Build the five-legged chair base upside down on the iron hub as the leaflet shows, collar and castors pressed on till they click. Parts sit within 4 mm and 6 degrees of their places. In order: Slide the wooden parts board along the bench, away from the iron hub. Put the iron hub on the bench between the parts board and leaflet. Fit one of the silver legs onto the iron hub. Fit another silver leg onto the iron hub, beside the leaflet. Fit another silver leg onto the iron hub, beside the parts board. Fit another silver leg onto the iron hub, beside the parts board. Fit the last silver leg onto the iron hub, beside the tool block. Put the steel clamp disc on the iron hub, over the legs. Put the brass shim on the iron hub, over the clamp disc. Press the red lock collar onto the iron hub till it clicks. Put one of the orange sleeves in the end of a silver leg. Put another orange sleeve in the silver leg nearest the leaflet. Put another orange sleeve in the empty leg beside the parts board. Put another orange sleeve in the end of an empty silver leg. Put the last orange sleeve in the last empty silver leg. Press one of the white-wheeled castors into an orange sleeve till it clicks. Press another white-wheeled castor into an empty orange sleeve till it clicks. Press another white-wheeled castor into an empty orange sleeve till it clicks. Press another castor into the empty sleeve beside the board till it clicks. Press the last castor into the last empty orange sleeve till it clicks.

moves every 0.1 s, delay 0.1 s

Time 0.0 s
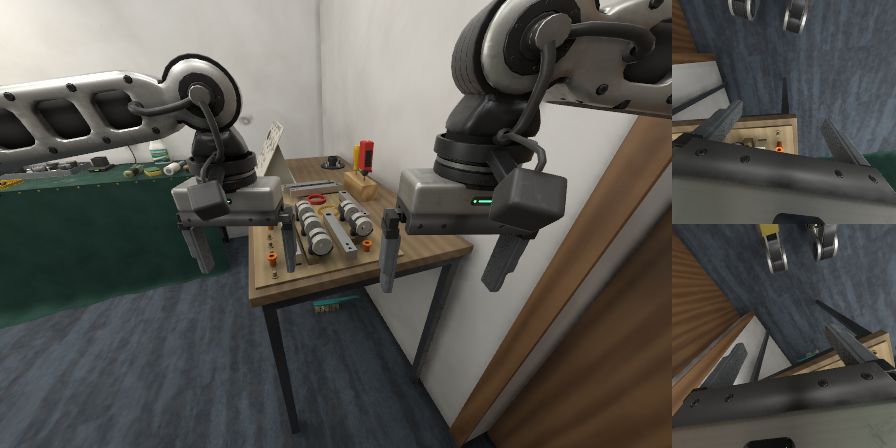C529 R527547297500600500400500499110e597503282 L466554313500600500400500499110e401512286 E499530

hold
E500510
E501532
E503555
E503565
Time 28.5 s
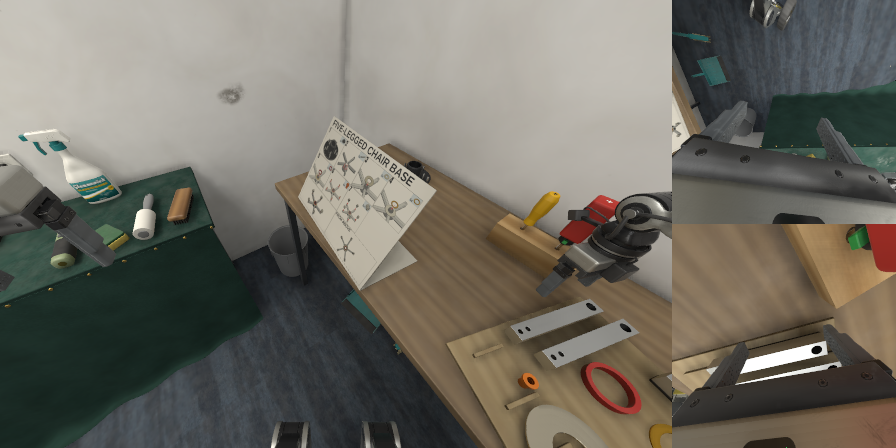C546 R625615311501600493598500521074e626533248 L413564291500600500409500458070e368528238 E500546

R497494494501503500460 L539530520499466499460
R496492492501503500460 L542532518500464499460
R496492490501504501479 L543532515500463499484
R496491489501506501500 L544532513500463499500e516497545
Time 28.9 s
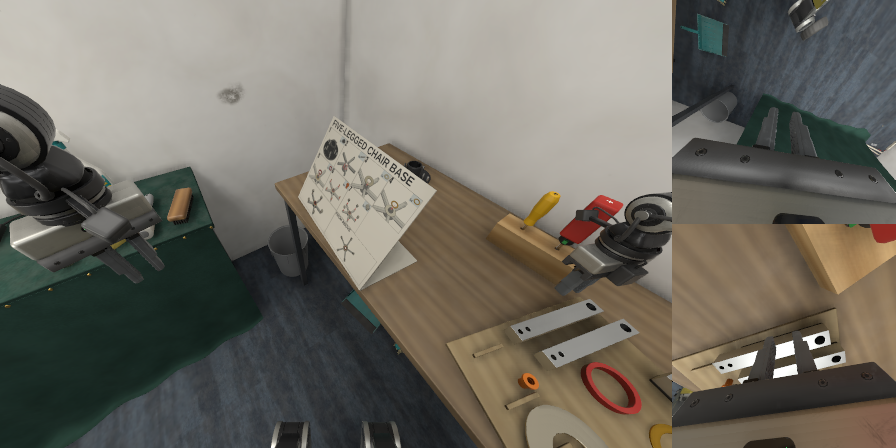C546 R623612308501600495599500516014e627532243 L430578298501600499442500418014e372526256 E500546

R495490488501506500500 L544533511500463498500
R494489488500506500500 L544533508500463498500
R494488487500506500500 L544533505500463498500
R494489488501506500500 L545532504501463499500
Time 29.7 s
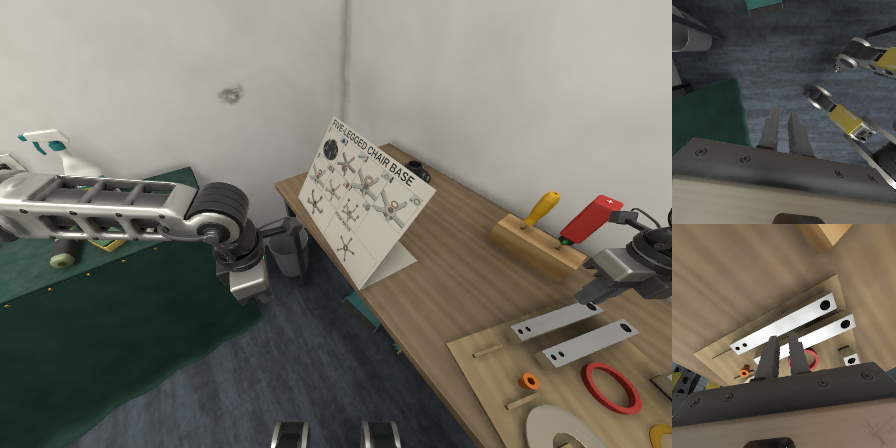C546 R619603298500600497600500500014e628531231 L469606301504600502547500412014e396537291 E500546

R497495495 L544531491501465499500
R498497496500502500500 L539528490501468499500
R499498497 L532523490501473499500
R499498498 L518513494501484499500
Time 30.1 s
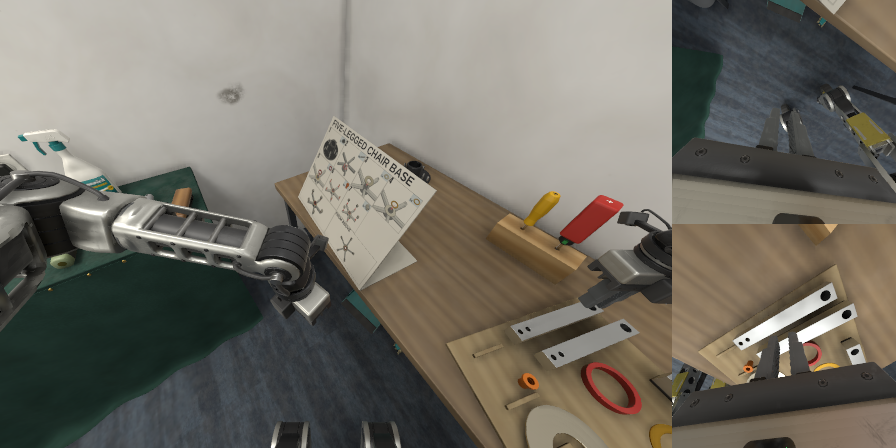C546 R618601297500600497600500496014e628530228 L485618297503600505582500442014e413548299 E500546

L506504498
R500500500
hold
hold
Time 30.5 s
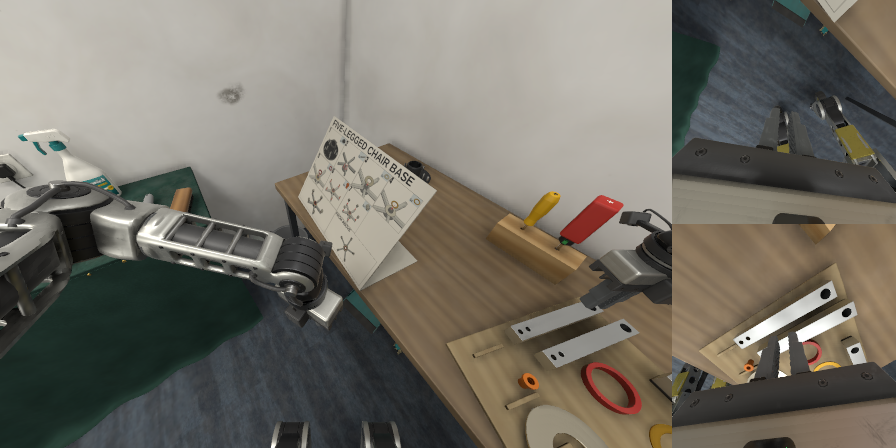C546 R618601296500600497600500496014e628530228 L487619297504600506584500446014e414549299 E500546

hold
B497500496
B487500484
B472501466
R501499497 L501499498 B459502450
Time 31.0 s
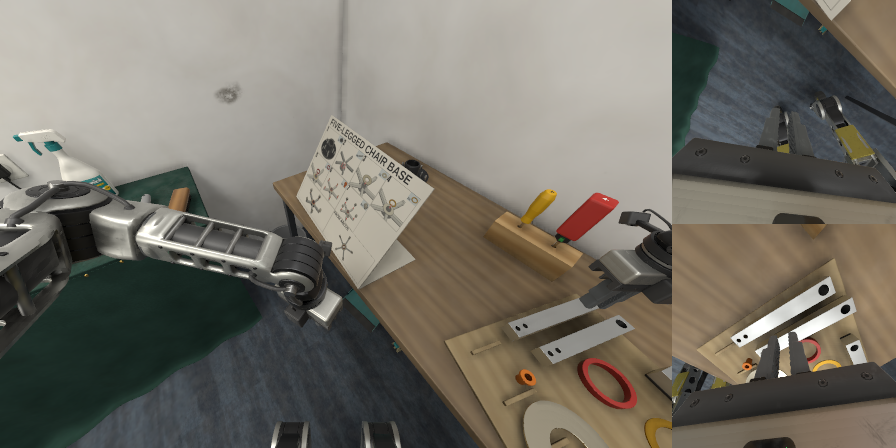C546 R618601296500600497600500497014e628530223 L487619296504600505584499446014e416549297 E500546

R501499496501501500500 B450503440
L501499499 B446503434
B446503434
B450503439
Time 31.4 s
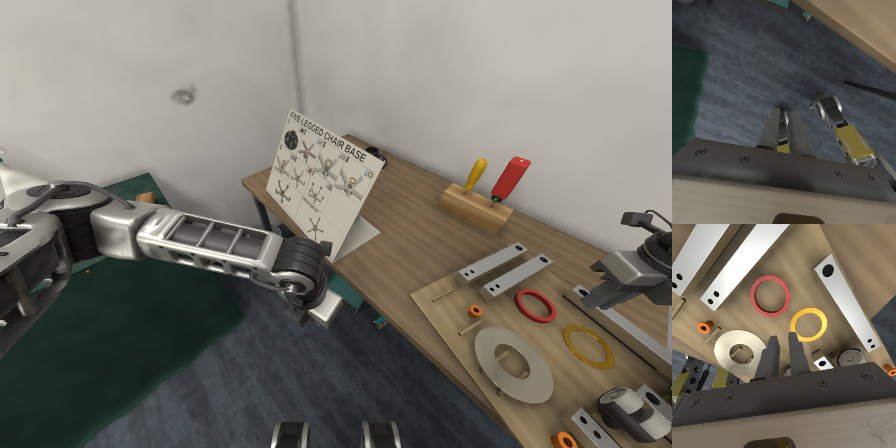C546 R618601296500600498600500496014e628530222 L487619296504600505584500446014e417549298 E500546

B459502449
L499501501 B471501463
B485501481
L499501502 B500500490
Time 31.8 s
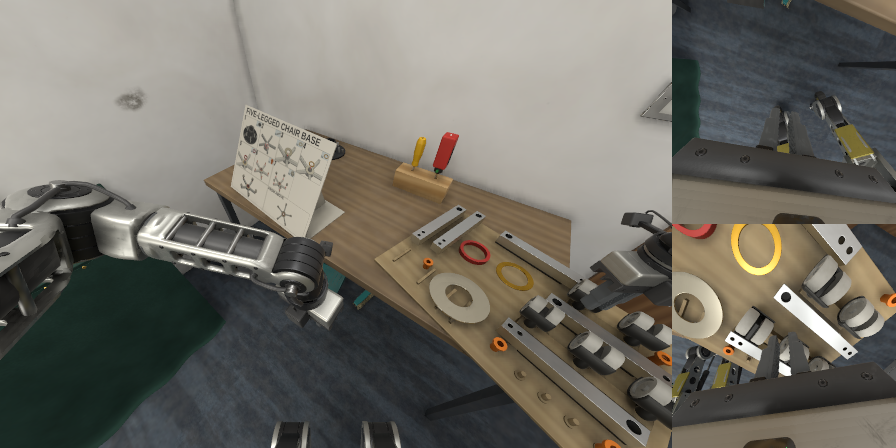C545 R618601296500600498600500496014e627531227 L487619297504600506584500446014e415550299 E500546

R499500503 B515500483
B528499467
R501501501 B538498450
R501501499 B545497439
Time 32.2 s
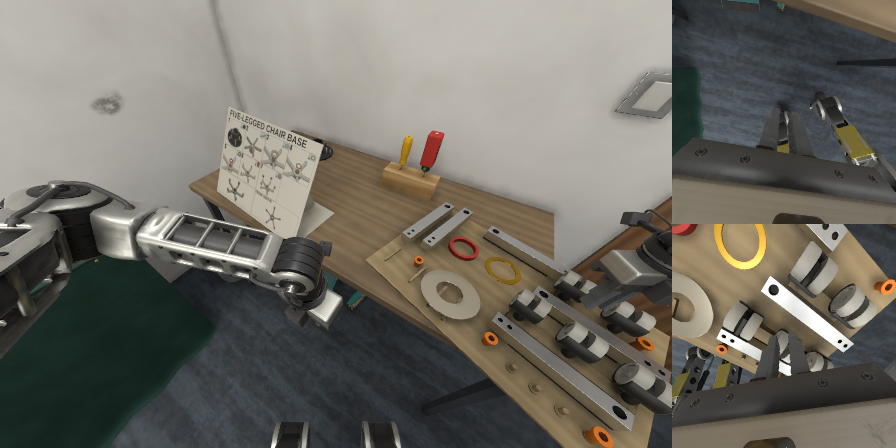C546 R618601296500600498600500496014e628530227 L487619297504600506584500446014e416549303 E500546

L501500500 B550497433
B550497433
B547497437
B540498446
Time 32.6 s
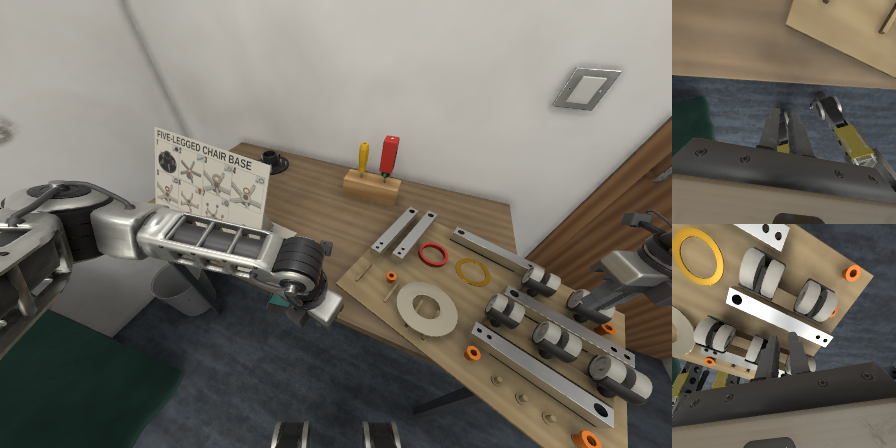C546 R618601296500600497600500496014e628530227 L487619296504600505584500446014e417549303 E500546

B530499459
B517499476
R499499500
L499500499
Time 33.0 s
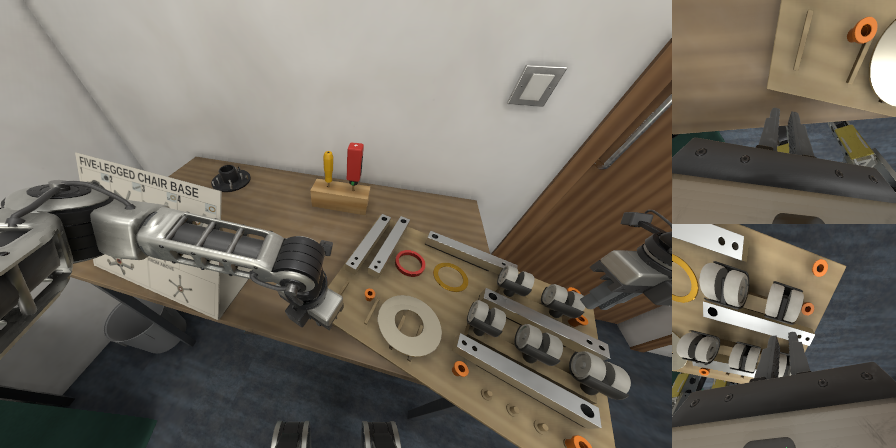C546 R618601296500600497600500496014e628530227 L487619296504600505584500446014e415549298 E500546

hold
hold
hold
hold
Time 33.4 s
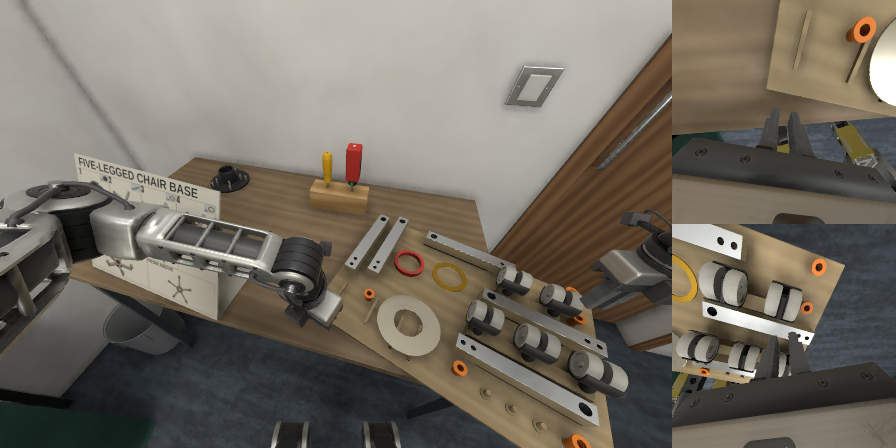C546 R618601296500600498600500496014e628530228 L487619297504600506584500446014e414549299 E500546

R502497510501504500500
R504496522501509500500 L499500500
R507503535500513500500
R509513543499517500500 L499500501
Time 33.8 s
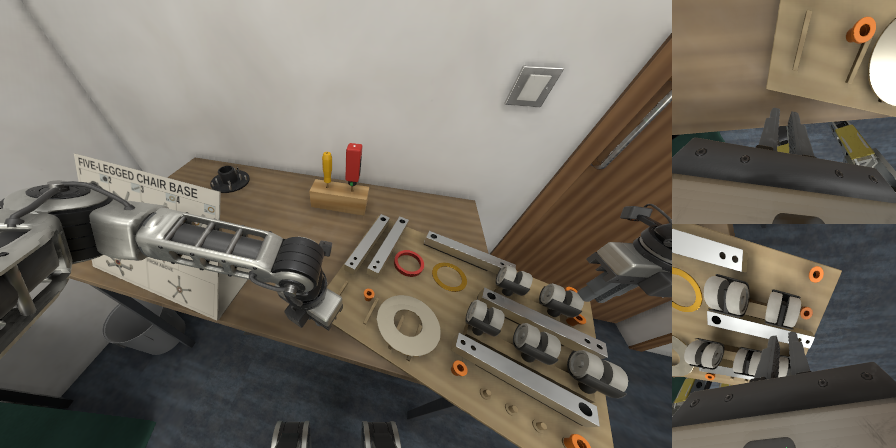C546 R619600303499600498599500487014e628531236 L487619297504600506584500446014e414549299 E500546

R509520547498519501500
R509522548498519501500
R509524546498518500500 L499500500
R508526541498516500500
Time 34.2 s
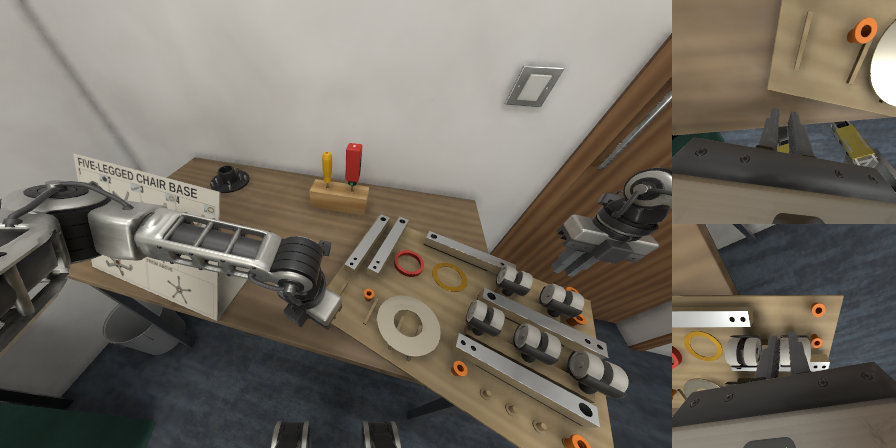C546 R623609323497600495592501461014e623534259 L487619297504600506584500446014e414549299 E500546

R506525530499512500500 L499500500
R504521519500507500500 L499499500500499500500
R503512509501503500500
L500500500
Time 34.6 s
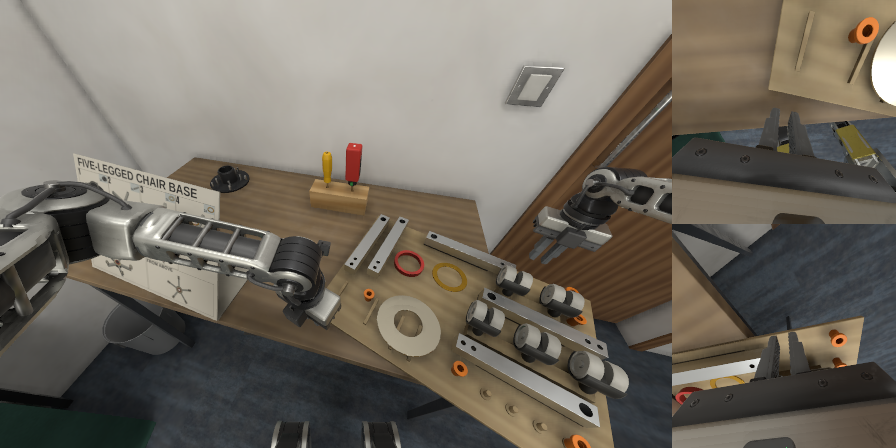C546 R625619334496600494585500447014e617539271 L486619297504600506585500447014e413549298 E500546

hold
hold
hold
R499509500 L503509499
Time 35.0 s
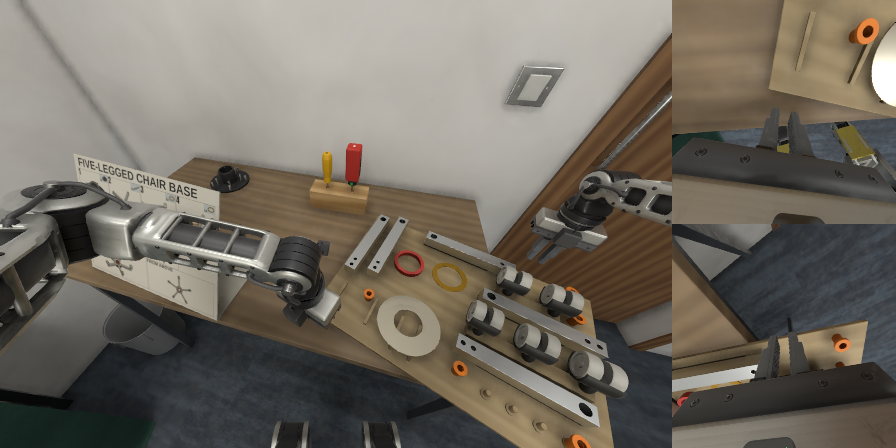C546 R625619334496600494585500447014e617539270 L486619297504600506585500447014e414549299 E500546

R499518499499501499500 L506517497
R499521498 L505520498
R499519498 L502518501
R499515498e497503503 L501515502501500500500
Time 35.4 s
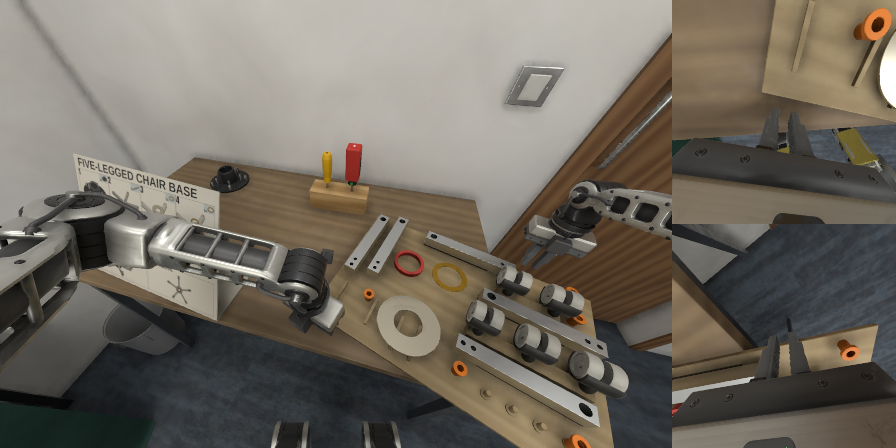C546 R625627334497600493584499446014e615542272 L488627296504600506585500447014e416554298 E500546

R499511499 L501512501
R499508500 L501508501
R499507498 L501505502
R498504497 L502502503
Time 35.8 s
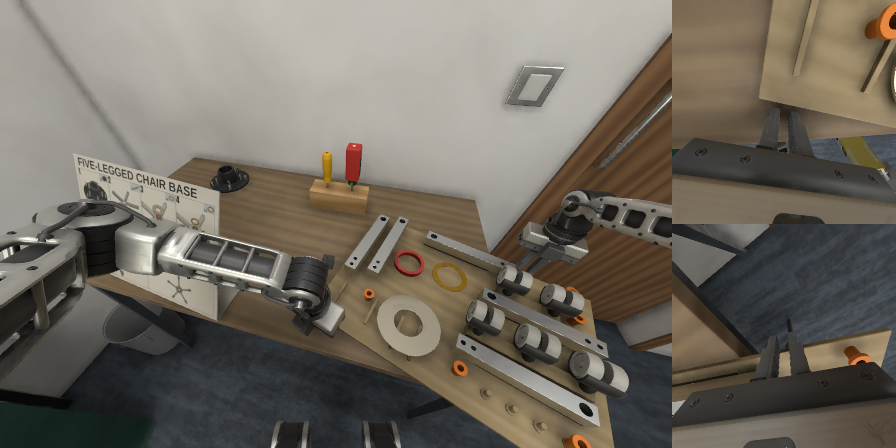C546 R624631333497600494584499446014e614543273 L488630297504600506585500447014e417556298 E500546

R498501496 L502501503
R498500496 L502500504
R498500497 L502500504
R499500498 L502500504500501500500
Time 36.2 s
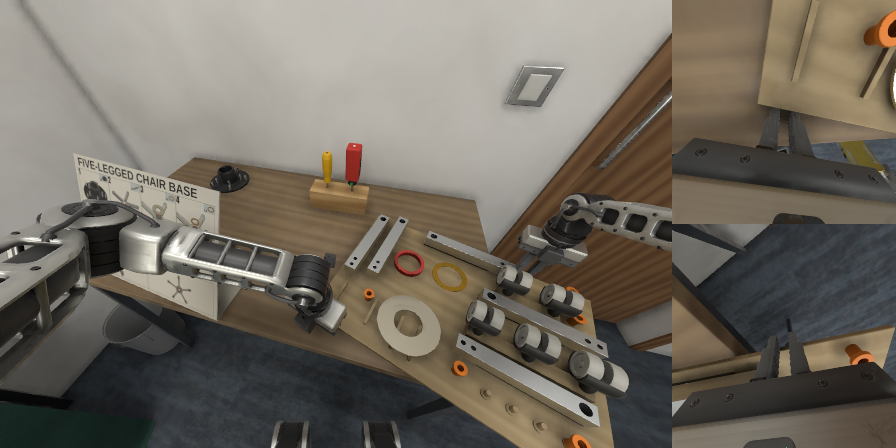C546 R624631332497600494584499446014e615543272 L489631298504600506585500447014e418556298 E500546

R501500496500501501500 L501500506500502500500
R502500495500503501500 L502499510501502500500
R503501493499503500500 L503498514501503499500
R503502492498504500500 L504498519502504499500
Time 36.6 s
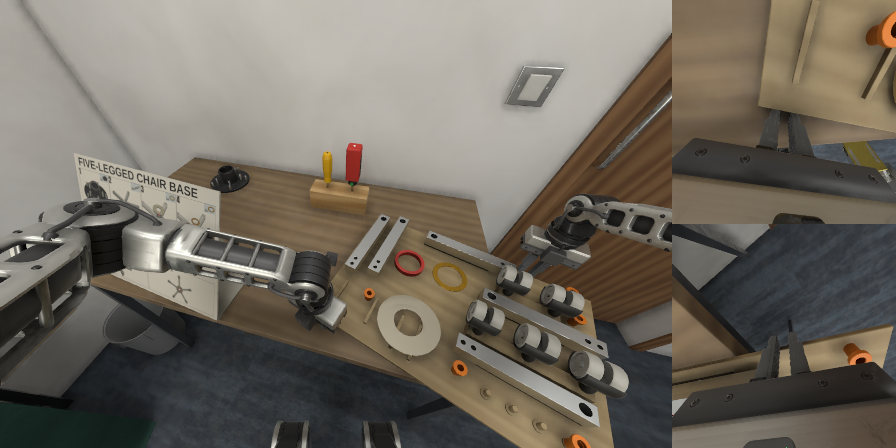C546 R625631331497600495583500444014e616542270 L489631301503600504583500444014e418555298 E500546

R503501491499505501500 L503499519502505499500
R503501489499505501500 L504498520502505499500
R503501488498505501500 L504498519501505499500
R503502489498505501500 L505498520501505499500
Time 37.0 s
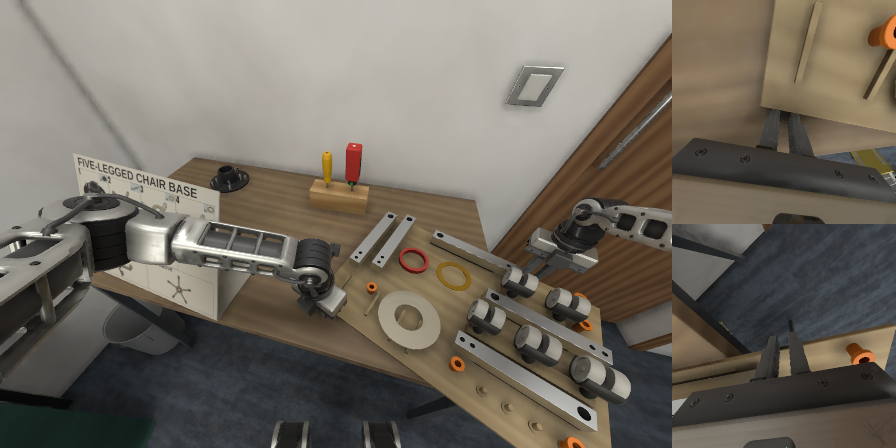C546 R627631328497600496579500438014e618542268 L490631307503600504579500439014e419554299 E500546

R503502490498505501500 L505499520502505499500
R503501490498505501500 L506498520502505499500
R503501490499505501500 L506498520502505498500
R503501490499505501500 L506498520502505498500
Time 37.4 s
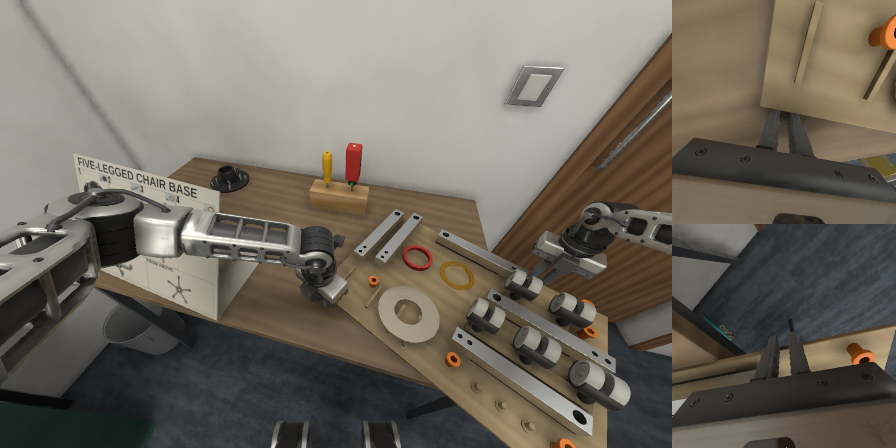C546 R629631325496600496574500433014e619541265 L491631314503600504575500433014e421553300 E500546

R502501490499505501500 L506498519501505499500
R501501490498505501500 L507498519501505499500e508494504
R502501489498505501500 L507499519502505499500
R502501489499505501500 L507499519502506499500
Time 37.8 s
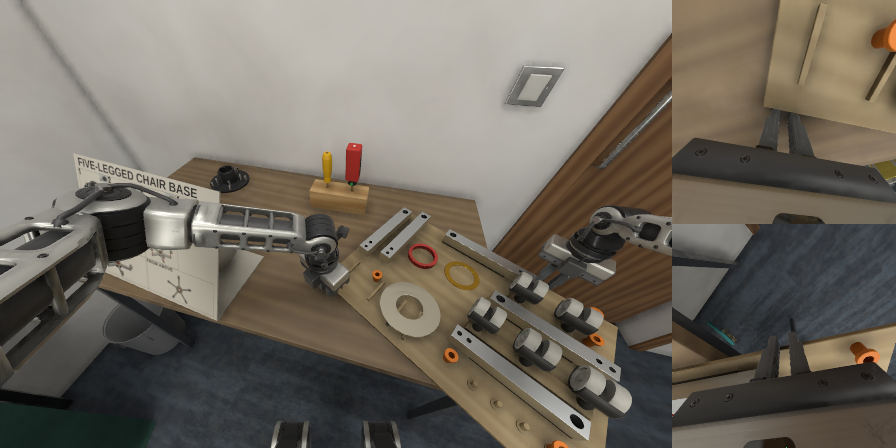C546 R631631322496600496569500428014e621540262 L492631321504600504570500428014e425552302 E500546

R501502489499505501500 L507498518501506499500
R501502489498505501500 L507497519501505498500
R501501490498505501500 L508498518502505498500
R500501490499505501500 L508499519502505499500
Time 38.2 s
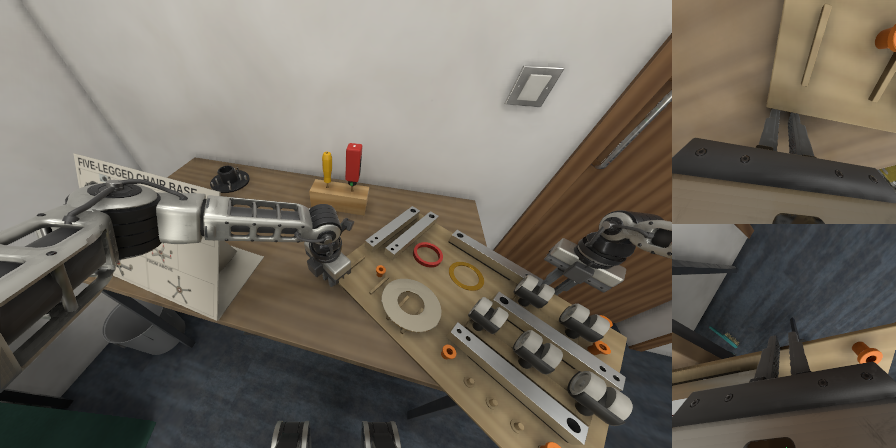C546 R633631319496600496564500423014e622540260 L494631327504600504564500424014e428551302 E500546

R500501490499505501500 L509498518501505499500
R500501489498505501500 L509498518501505498500
R499501490498505501500 L509498518502506498500
R499501489499505502500 L510498517501506499500
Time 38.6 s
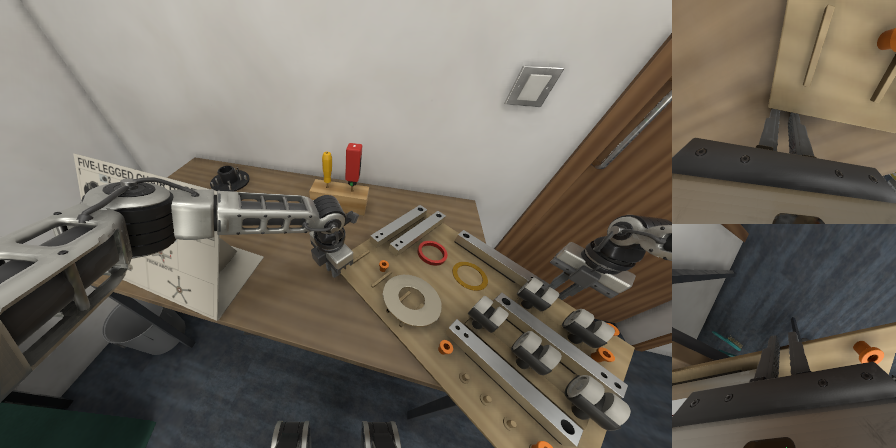C546 R634631316496600497558500419014e623539257 L496631334505600503559500419014e432552303 E500546

R499502489499505502500 L510498517501505499500
R499502490499505501500 L510498517501505498500
R499501491499505501500 L510499517501505498500
R498501490499505501500 L511498518502505499500
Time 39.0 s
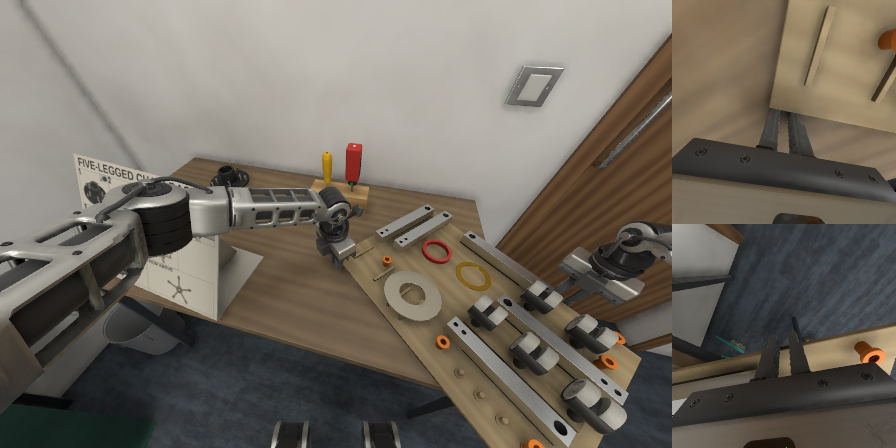C546 R635631312496600498552500415014e624538254 L499631340505600503553500415014e438552304 E500546

R498500491498505502500 L512498516502506499500
R497501492498504502500 L511498514501505498500
R497501493499503501500 L509499512501504498500
R496501493499502501500 L508499509501503498500
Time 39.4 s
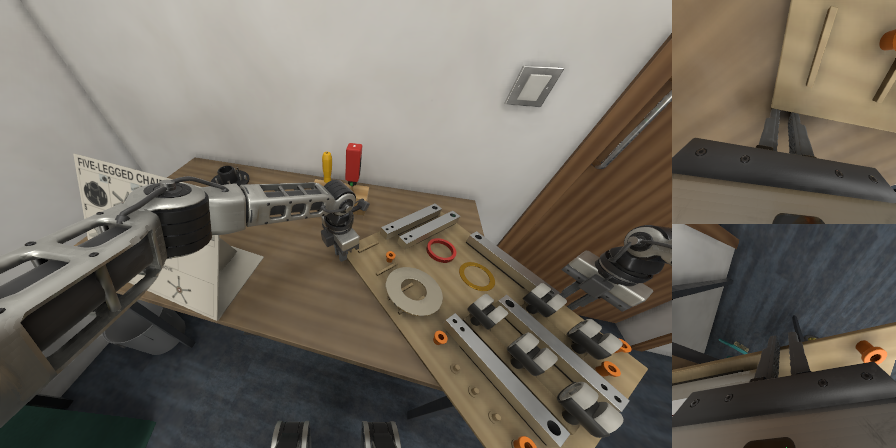C546 R636631310496600498547500412014e625537251 L501631346505600503548500412014e444552303 E500546

R496501494499502502500 L507498506
R498501497 L504499503501502499500
R500501499 L502498501
R503498501 L499496499
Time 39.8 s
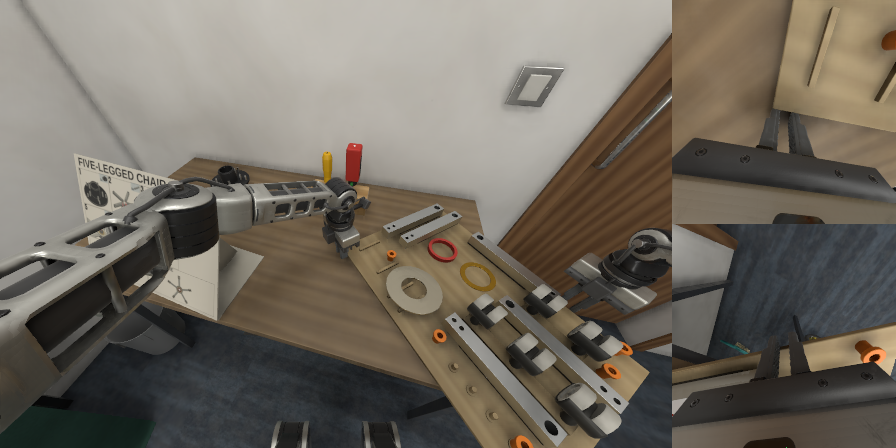C546 R636631309495600497546500411014e625537251 L502631347505600503546500411014e445552303 E500546

R506493503 L496493497
R507485504 L493486497
R506478503 L493479498
R504474502 L496475498
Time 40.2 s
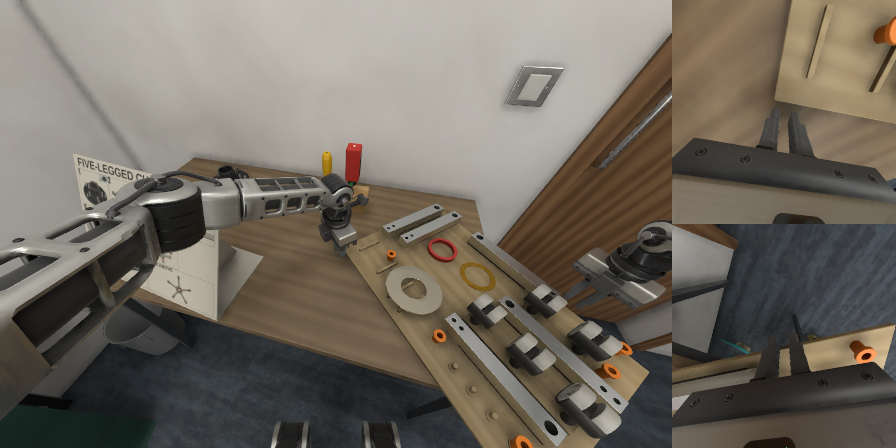C546 R639625310494600497546500411014e625536250 L500625346506600504545501411014e440549304 E500546

R502476501 L498476498
R501485501 L499485499
hold
hold
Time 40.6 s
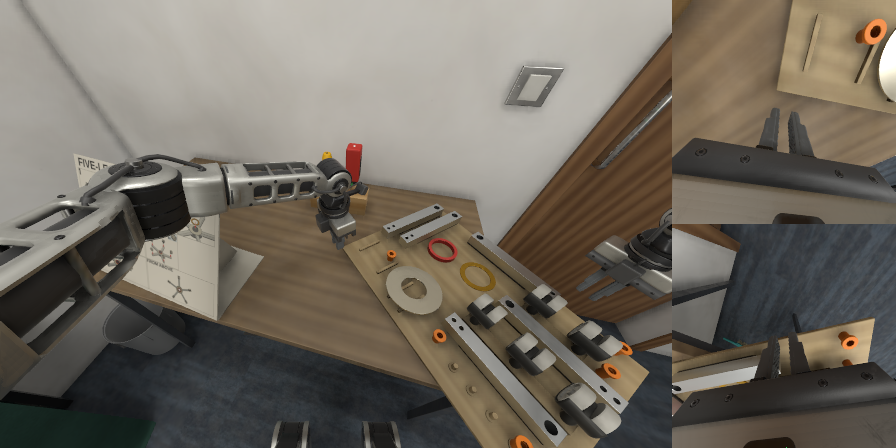C546 R640618310494600497546500411014e626534248 L499618346506600504545501411014e437545305 E500546

hold
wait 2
R496492505501496497540 L487491488
R491482512503491494540 L473480476
R484469519506486490540 L463473470
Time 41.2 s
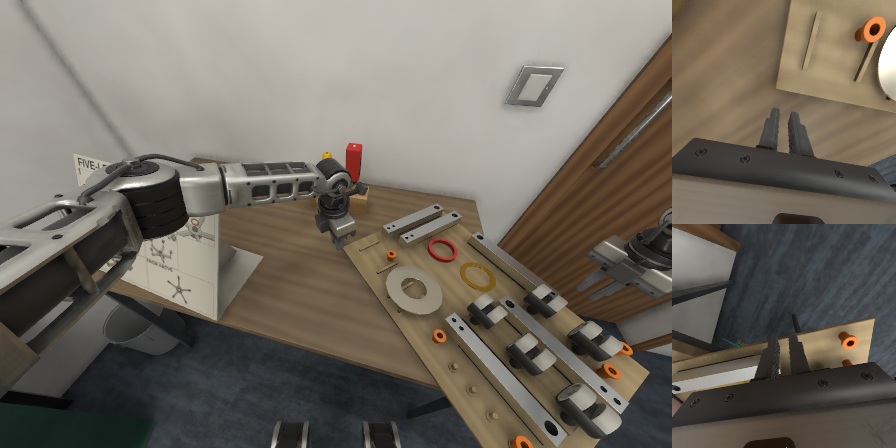C546 R638616312497600498549500413041e626534247 L495616342506600503545501411014e428543305 E500546

R480462524509482488522 L460472467499500501500
R479461527510481488500 L459472466
R481463525509482490500 L458471467499500501500
R485472519507487493500 L457471468499500501500
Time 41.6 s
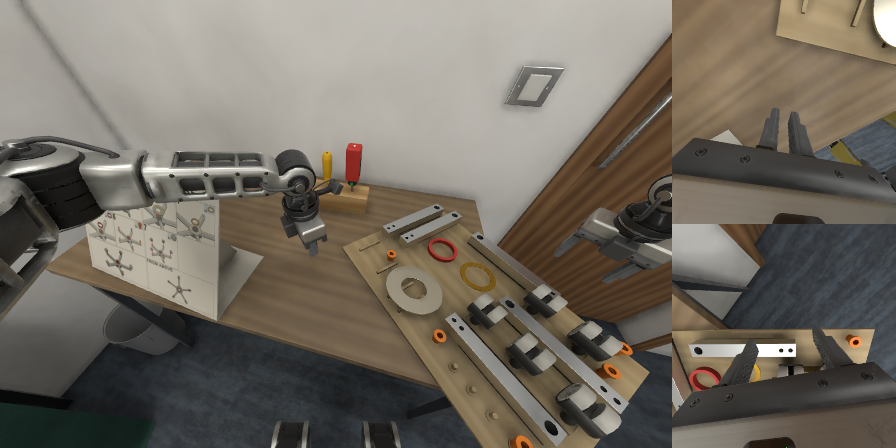C546 R630600322512599512570500429076e627531245 L479604328505600503545501411014e407535298 E500546

R490482512505491495500 L456471469
R495492506 L456471469498500502500
R499497502501499500500 L456471470e461482465
L455471471
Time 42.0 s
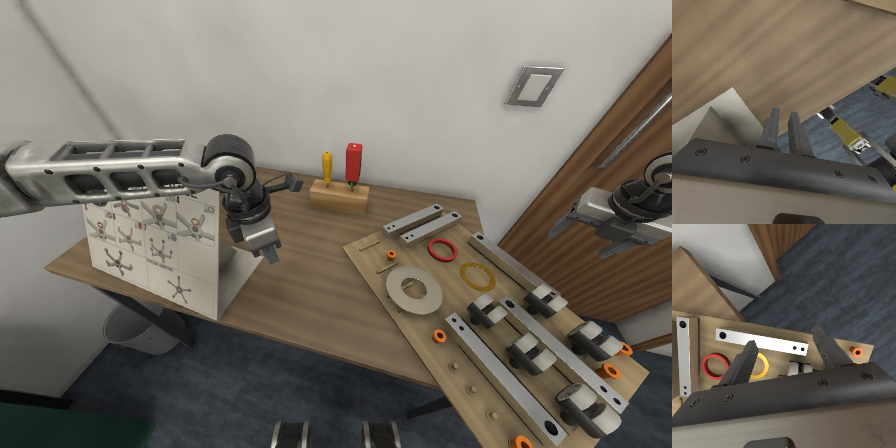C546 R626594327517597519578499437076e627531245 L460591315504600502546500411014e389529285 E500546

L454471472499500501500
L454472473
L454472474499500501500
L453471475498500502500
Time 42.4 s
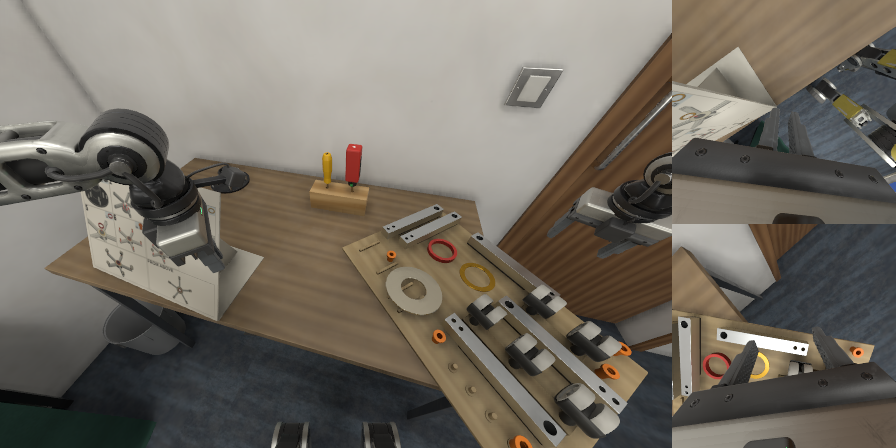C546 R626594327516597520577500437076e627531245 L441580303503600502546500411014e375526264 E500546

L452471476
L452471477
L452472477499500501500
L456474479
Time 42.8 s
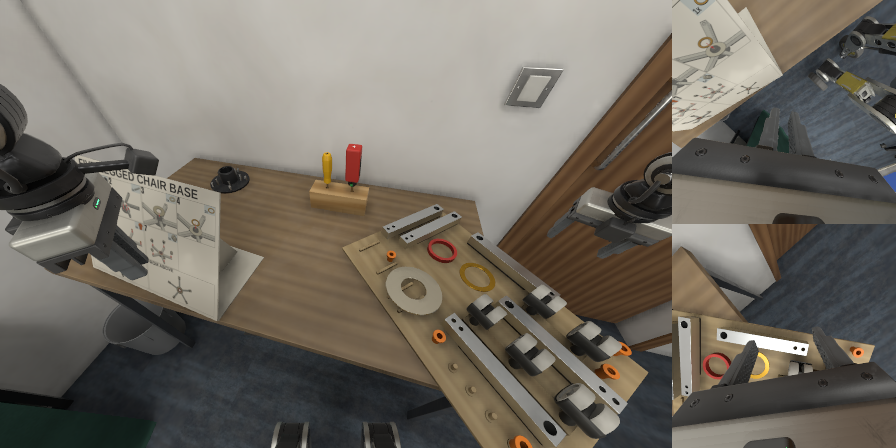C546 R626594327516597520577500437076e627531245 L421567293502600501546500411014e368527241 E500546

L462478483499500501500
L477486491
L491495497
hold
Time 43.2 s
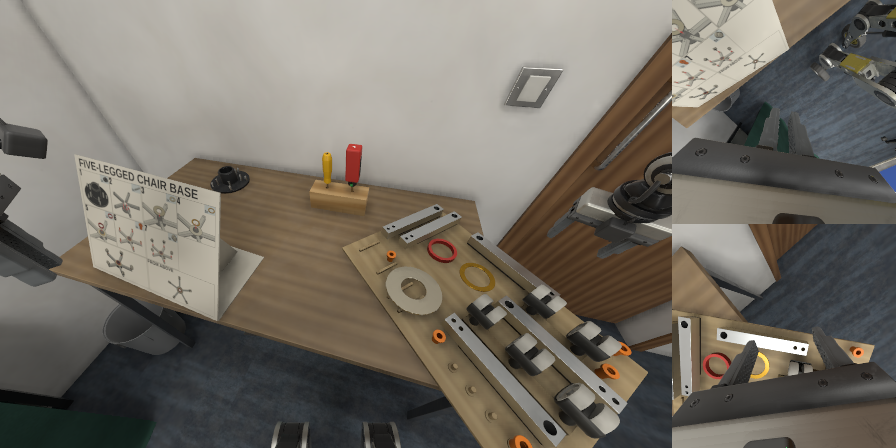C546 R627594327516597520577500437076e627531245 L408560287501600500546500411014e368529232 E500546

hold
B499500501
B494500507
B486500518
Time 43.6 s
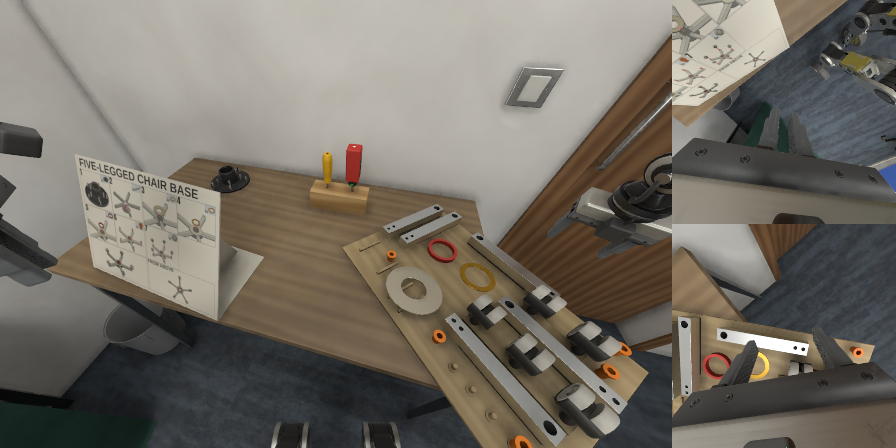C546 R626594327516597519577500437076e627531245 L408560287501600500546500411014e367529232 E500546

B477499532
R499499499 L499500498 B468499545
R499500500 B459498555
R499500500 B453497563
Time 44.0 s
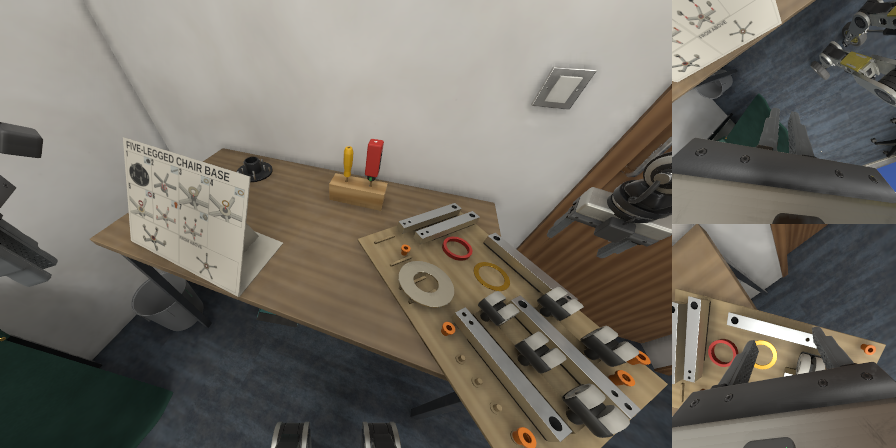C546 R626594327516597519578500437076e627531245 L407560287501600500546499411014e368529231 E500546

R499499500 L500499498 B449497570
B446496575
B445496576
L500500499 B445496575
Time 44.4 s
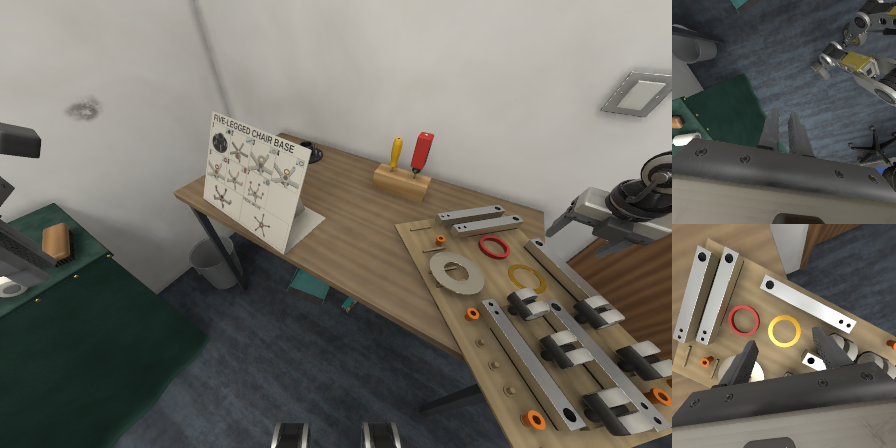C546 R626594327516597520577500437076e627531246 L407560287501600500546500411014e368529232 E500546

B448497571
R500501500500499500500 B452497566
B458497558
R501501500500500500500 L501500501 B466498548
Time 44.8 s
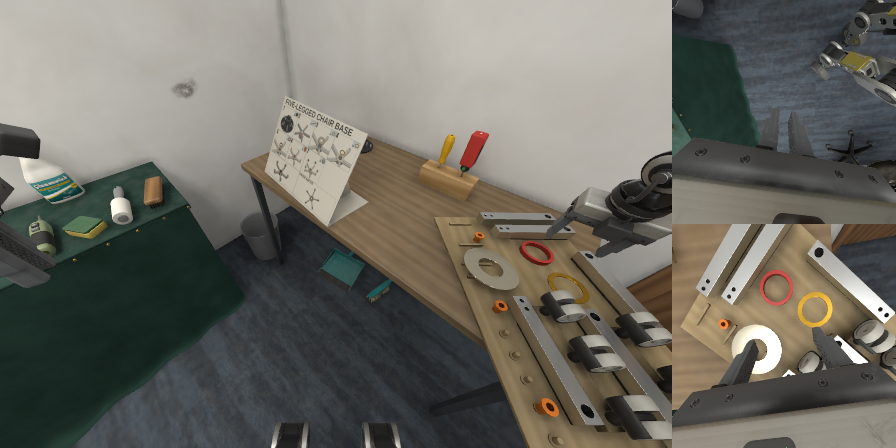C546 R626594327516597520578500437076e627531246 L407560287501600500546500411014e368529232 E500546

B474499536
L501500502 B483500523
R501500500 B493500510
L501500502 B503500503
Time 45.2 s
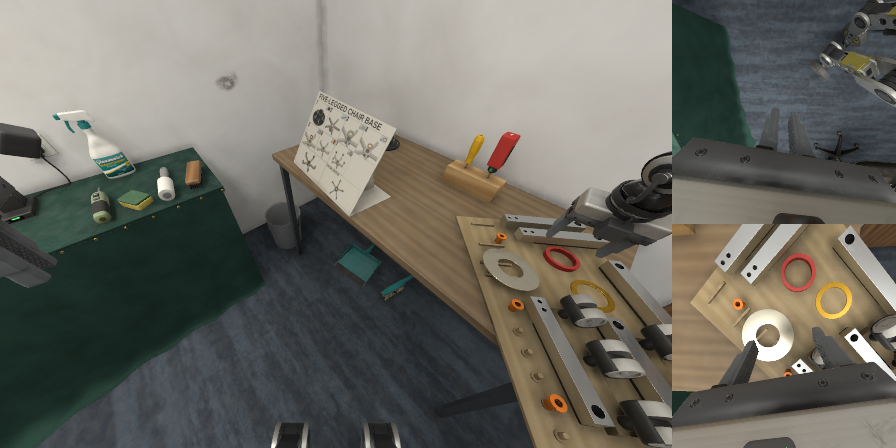C545 R626594327516597520578500437076e627531246 L408560287501600500546500411014e368529232 E500546

R501501500 B511500504
R500501501 B519500508
B527501513
B535501516
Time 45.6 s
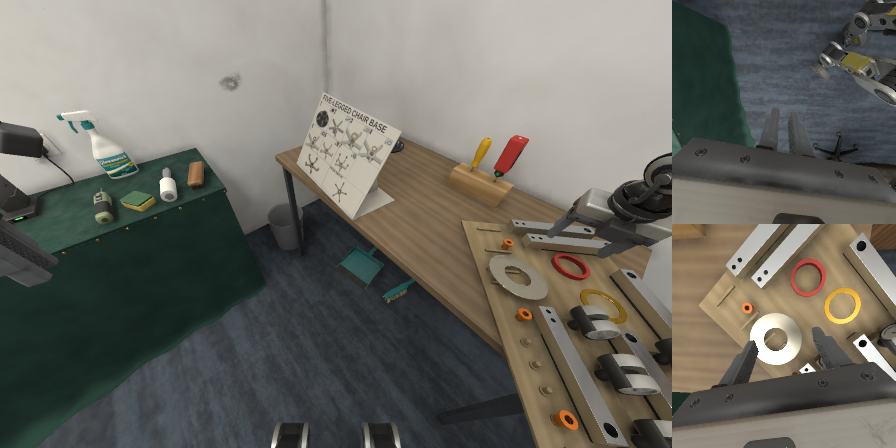C545 R626594327516597520578500437076e627531245 L408560287501600500546500411014e368529232 E500546

B542501519
B548501522
L500500500 B554501525
R499500501 B559501527
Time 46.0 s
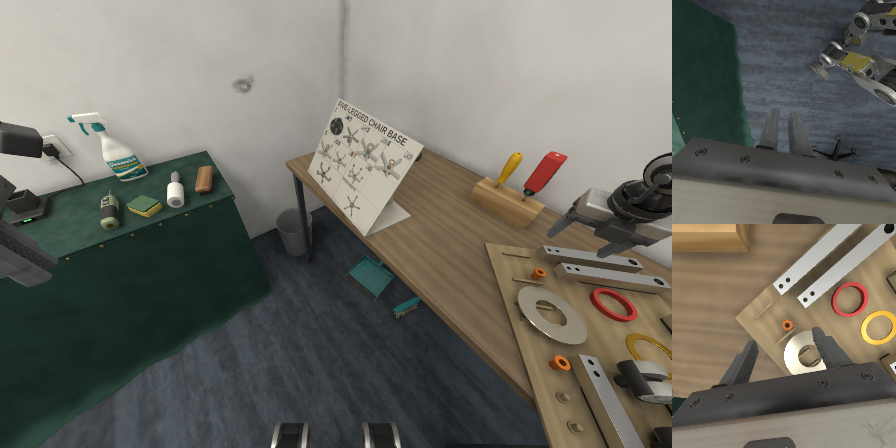C546 R626594327516597520578500437076e627531245 L408560287501600500546500411014e368529232 E500546

B563502529
B566502531
B569502532
B571502532
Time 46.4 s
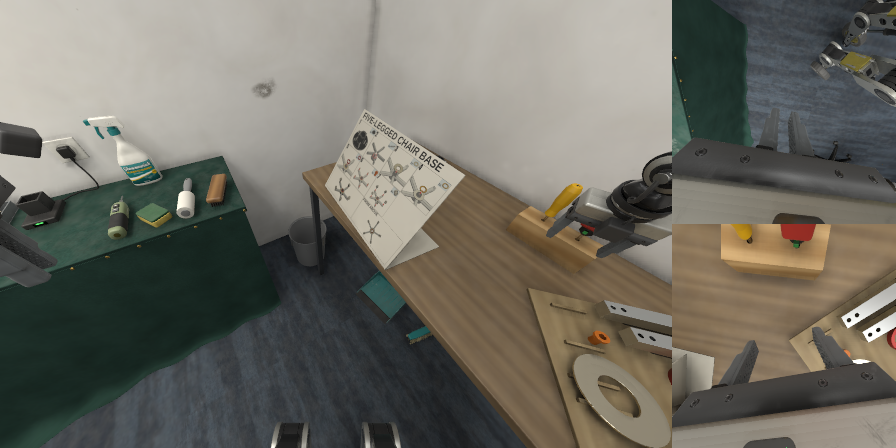C546 R626594327516597520578500437076e627531245 L408560287501600500546500411014e368529232 E500546

B572502533
B571502533
B569502532
B567502530
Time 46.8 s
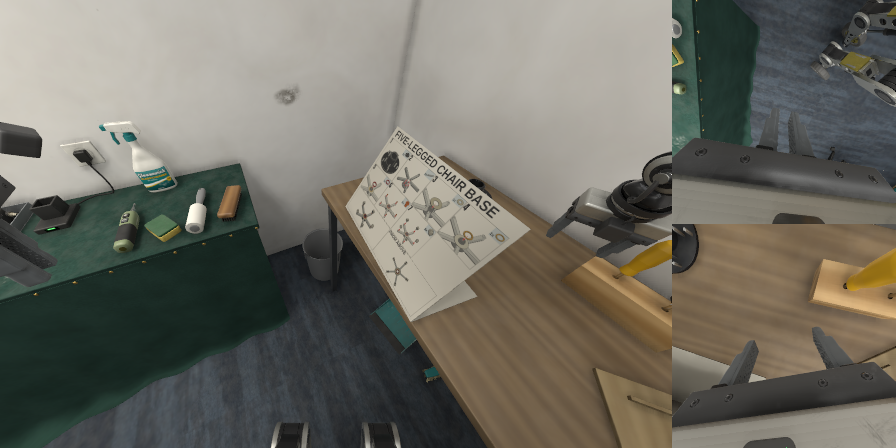C546 R626594327516597520578500437076e627531245 L408560287501600500546500411014e368529232 E500546

B564502529
B559502527
B554501525
B549501523
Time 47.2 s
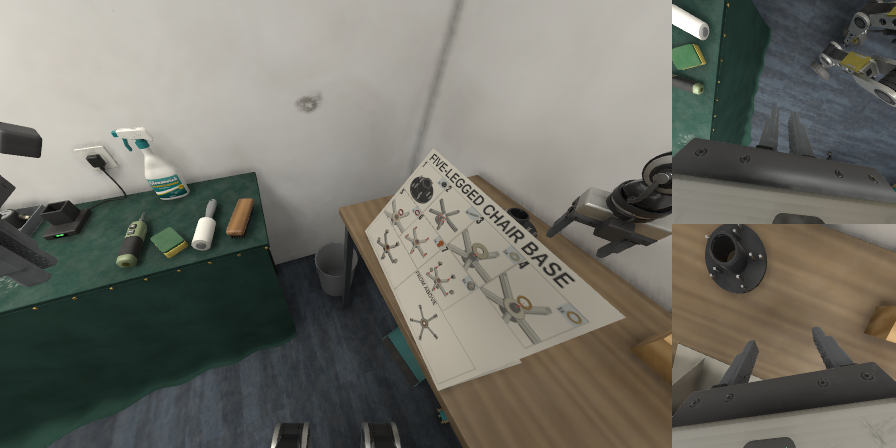C546 R626594327516597519578500437076e627531245 L408560287501600500546500411014e368529232 E500546

B542501520
B535501516
R500499498 B528500512
B520500509
